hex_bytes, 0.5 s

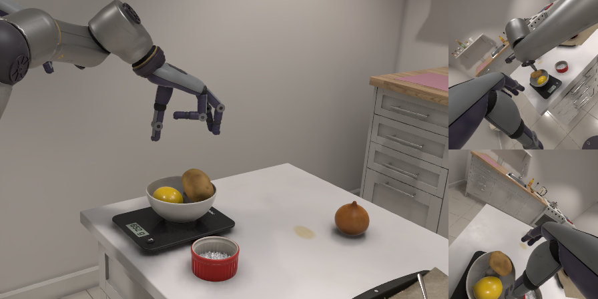R -63 347 1079, 7 100 3, 95 -8 32, 104, tips 16 -9 137, 28 111 138, 6 112 138, -11 31 88. L -385 224 1045, 0 100 0, -92 0 -38, 106, tips 17 12 136, 28 -115 137, 5 -116 138, -18 -116 134. Camera 567, 1 34 94, 100 -4 0

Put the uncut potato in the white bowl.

72F69170D8008008000008007F37FA80382D7FA800800800800800800800800800800800800000800800800800800800800800800800800800
